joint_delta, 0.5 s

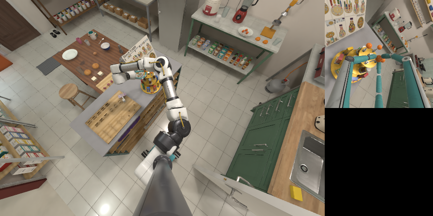R joints 108 39 -120 81 -122 110 10, 595 -475 305, 1 -87 -50, -91 -21 35, 18, tips 0 -15 200, 13 8 200, -14 8 200. Torso joints 480. Base. Head -50 68. Camera 15 -52 1120, 24 -28 -93, -76 -65 0

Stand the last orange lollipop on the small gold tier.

R491500500490501492497485t500508498i491494497m510492495 B500500500 E500500
